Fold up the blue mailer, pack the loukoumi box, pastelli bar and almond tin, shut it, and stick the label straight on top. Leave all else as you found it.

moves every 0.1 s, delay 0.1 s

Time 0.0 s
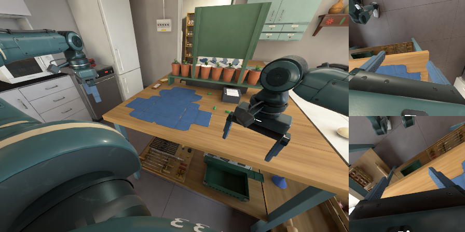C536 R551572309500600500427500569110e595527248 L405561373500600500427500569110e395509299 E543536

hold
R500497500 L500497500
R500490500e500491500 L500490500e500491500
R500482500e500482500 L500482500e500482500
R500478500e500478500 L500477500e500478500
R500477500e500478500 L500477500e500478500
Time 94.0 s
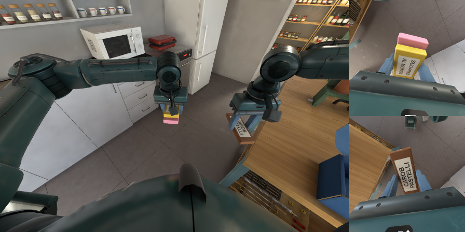C546 R555581314500600500400500496047e614509271 L496585340503597526401500511058e420535315 E506546

B483488520
B487491516
B490493513
B493495509
B496497504
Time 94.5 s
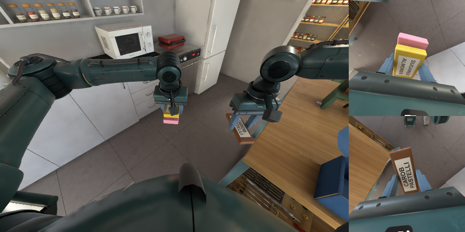C546 R555581314500600500400500496047e614509271 L496585340503597526401500511058e420535315 E506546

B498498499
B499496493
B498492486
B496487478
B494482470
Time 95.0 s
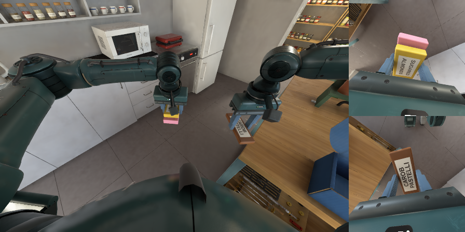C546 R555581314500600500400500496047e614509270 L496585339503597526401500511058e420535315 E506546

B492478463
B491475458
B491473453
B490470448
B489467444
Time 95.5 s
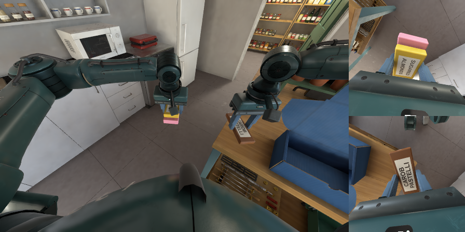C546 R555581314500600500400500496047e614509270 L496585339503597526401500511058e420535315 E506546

B488466441
B487465439
B487464438
B488464438
B488465439
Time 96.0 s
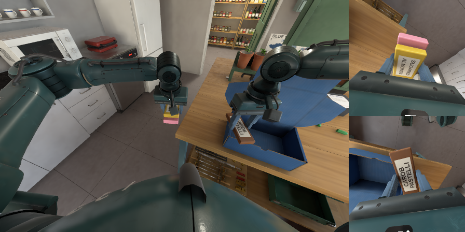C546 R555581314500600500400500496047e614509270 L496585340503597526401500511058e420535315 E506546

B488466441
B488467444
R500499500 B489469448
B491472452
B492476457
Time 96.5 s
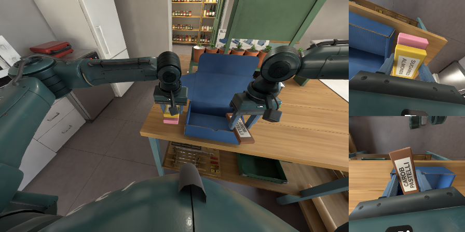C546 R555581315500600500400500496047e614509271 L496585340503597526401500511058e420535315 E506546

B493479463
B494482470
B496486477
B497491484
B499495491
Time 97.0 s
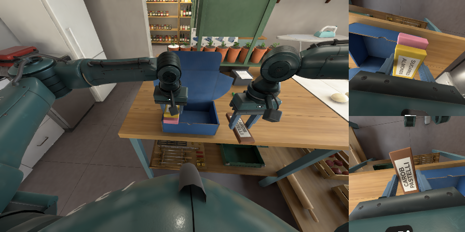C546 R555581315500600500400500496047e614509271 L496585340503597526401500511058e420535315 E506546

hold
hold
hold
hold
hold
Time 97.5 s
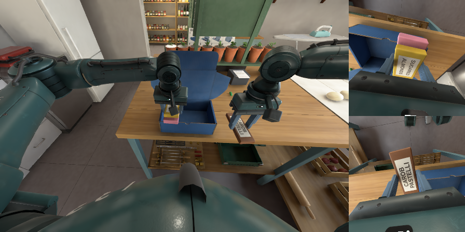C546 R555581315500600500400500496047e614509271 L496585340503597526401500511058e420535315 E506546

hold
hold
L507506515500499500500
L514513530
L516517534500499500500
L514519531501498500500
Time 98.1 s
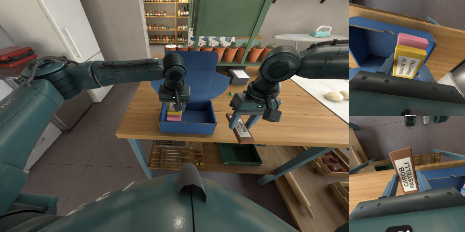C546 R555581315500600500400500496047e614509270 L500590350502597525400500509058e427538317 E506546

L510526522
L506532512
L503536505e506515500
L501536501
L500530500
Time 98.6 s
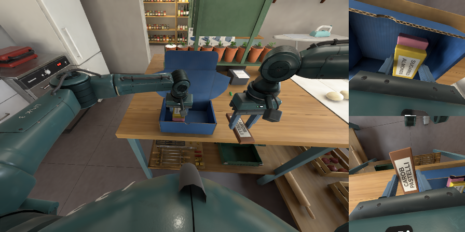C546 R555581315500600500400500496047e614509270 L504608356502597526400500508058e432546317 E506546

L500522500500500500514
L500511500
hold
hold
hold
hold
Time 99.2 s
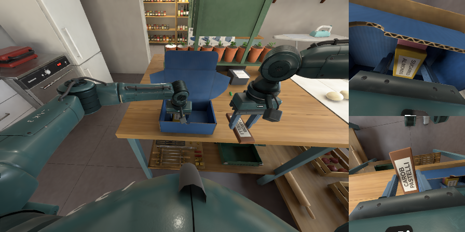C546 R555581315500600500400500496047e614509271 L504614356502597526400500508072e433549317 E506546

hold
hold
L499500500
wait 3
L500478498
L499457496
L496450496500501500500e491473501
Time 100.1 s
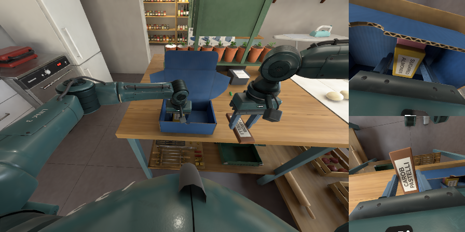C546 R555581315500600500400500496047e614509270 L503607356502597526400500508072e431545317 E506546

L490455496499502500497e486475499
L478463495499506500500e474481496
R497501503 L465472494498510499496e460487490
R484502515500502500500 L454478493498512499500
R470504529500503500500 L449480493498513499497
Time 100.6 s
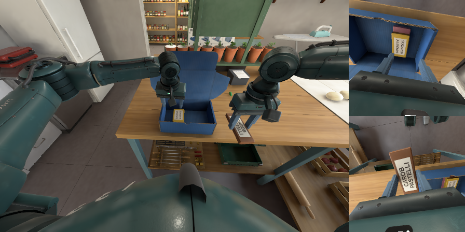C546 R553581316500600500400500497047e611508274 L491587353506597524402501519066e414536313 E506546

R464507535500503500500 L448482494498514499500
R463507536500504500500 L448482494498515499497
R464507536500504500500e459503531 L448481492498515500500
R464507536501504500500e458505528 L451483493498513500500
R464507536501504500500e458509525 L470490496498508500500
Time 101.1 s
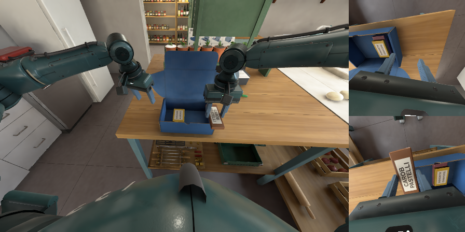C546 R534585335500600499400501504047e589510293 L462576349514597518411504545060e390534299 E506546

R466506533501503501500e461511521 L490497499
R480504521
R494501507
hold
hold
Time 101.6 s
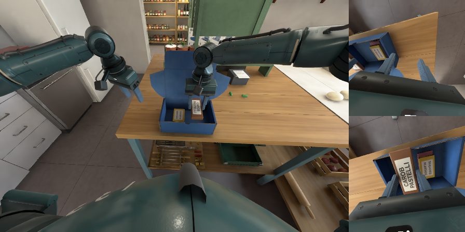C546 R522587346500600500400500507047e578513299 L457574348515598516413505550060e388534297 E506546

R502512514
R502524525
R501533520
R501537510500500500500
R501538504e493518505
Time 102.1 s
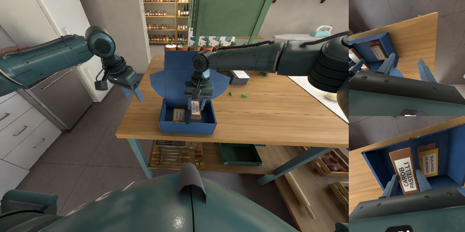C546 R523599354500600500400500507047e574524303 L457575348515598516413505549060e389534297 E506546

R500537501
R500530500 L500500500
R500521500500500500515
R500511500
hold
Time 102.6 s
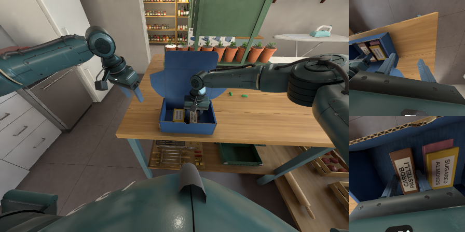C546 R523615354500600500400500507052e571531304 L457574348515598516413505549060e388534297 E506546

hold
hold
hold
R500476498
R501453496
R504446495502498501500e514467491 L501497501501501499500
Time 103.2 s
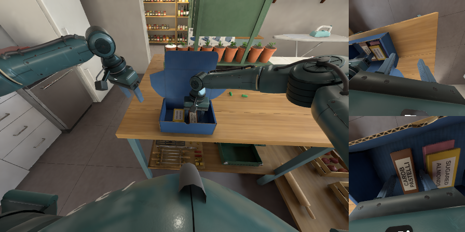C546 R523608354500600500400500507062e574525303 L457574348515598516413505549060e389534297 E506546

R509451497504495502500e518468488 L503494504501502499500
R518459500509489503500 L506489509502505499500
R528466502513484505500 L509483513503509498500
R534469502516481507500 L511480515504510498500
R535471503517479508500 L511479516505510497500
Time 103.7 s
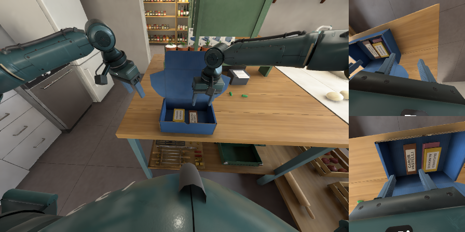C546 R533584354492598516401494487062e594513292 L460568353519596518419505558060e392532300 E506546

R535471503518479508500 L511478517505511497500
R535471503518479507497e546507462 L510478517504511497500e511490506
R534472503517478507497e539511463 L511479516504511497500
R532473503516478507500e532517467 L510480517504512497500
R529478506514477507500e522519477 L509484518504515498500
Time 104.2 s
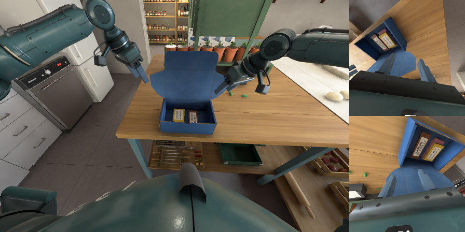C546 R552568355466586539417492445059e618519271 L466557362529593521433504574060e398528304 E506546

R525483510512476506500 L507489518503517498500
R519490514509475505500 L505494518502520498500
R513495517506474503500 L502500518502522498500
R508501520503473502500 L501505518501524499500
R505505522501473501500 L499507518500526500500
